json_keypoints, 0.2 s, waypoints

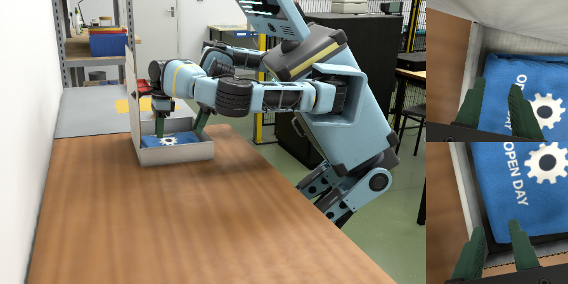R 480 120 104, 40 8 -91, 20 -98 0, 29. L 611 149 101, 10 2 -99, 20 -98 0, 28. Base. Camera 521 1471 561, -7 -93 -35, -100 7 0
{"right": {"points": [432.0, 110.7, 213.3, 474.8, 143.8, 103.5, 484.5, 96.2, 103.6]}, "left": {"points": [599.0, 145.8, 220.1, 615.6, 124.9, 100.7, 605.9, 172.3, 100.8]}, "base": [0.0, 0.0, 0.000]}

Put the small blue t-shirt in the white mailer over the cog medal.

{"right": {"points": [431.5, 110.8, 216.5, 474.3, 143.8, 106.6, 484.1, 96.2, 106.8]}, "left": {"points": [599.2, 145.6, 224.3, 615.8, 124.9, 104.8, 606.1, 172.2, 105.0]}, "base": [0.1, -0.4, 0.000]}
